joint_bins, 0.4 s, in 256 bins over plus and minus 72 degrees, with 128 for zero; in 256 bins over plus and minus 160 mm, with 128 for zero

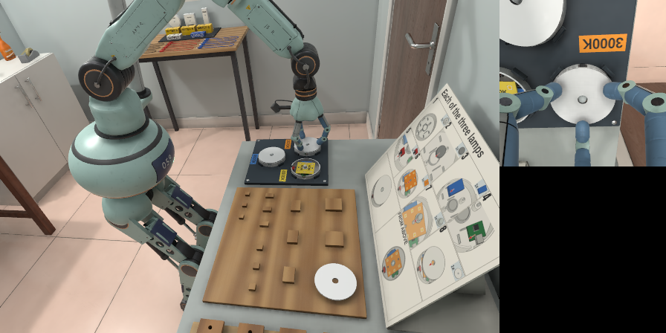R joints -6 39 93 -2 40 -52, 517 59 40, -1 -1 -100, 51 86 -1, 54, tips 0 -35 147, 30 17 146, -30 17 146. Torso joints 264. Base. Camera 596 -784 617, -25 75 -61, 97 20 -14

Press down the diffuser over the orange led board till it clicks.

128 125 129 128 130 128 104 128 126 128 130 131 129 126 130 129 128 128 128 128
